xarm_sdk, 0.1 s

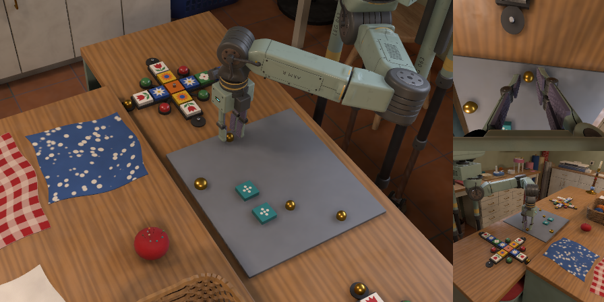R 664 -52 37, 0 0 -100, -99 16 0, 30. Camera 1446 625 1054, -52 -45 -73, -70 72 5
arm.set_servo_cartesian([663.9, -52.3, 36.9, -179.9, 0.1, -99.4])
arm.set_gripper_position(213)

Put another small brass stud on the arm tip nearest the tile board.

arm.set_servo_cartesian([664.0, -52.3, 31.2, -179.9, 0.1, -99.4])
